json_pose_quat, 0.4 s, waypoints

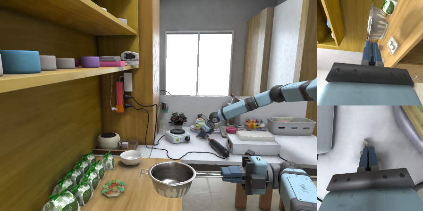R 563 -831 18, 47 -28 -84, -51 -86 0, 2. L 510 83 215, 100 9 -3, -3 0 -100, 4. Camera 596 695 535, 17 -96 -20, -98 -18 0
{"right": {"position": [0.563, -0.831, 0.018], "rotation": [0.075, 0.925, -0.252, 0.274], "gripper": 0.002}, "left": {"position": [0.510, 0.083, 0.215], "rotation": [0.515, -0.528, 0.484, -0.471], "gripper": 0.004}}

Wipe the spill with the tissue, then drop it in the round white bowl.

{"right": {"position": [0.592, -0.820, 0.016], "rotation": [0.075, 0.925, -0.253, 0.272], "gripper": 0.000}, "left": {"position": [0.511, 0.082, 0.215], "rotation": [0.516, -0.527, 0.484, -0.472], "gripper": 0.000}}
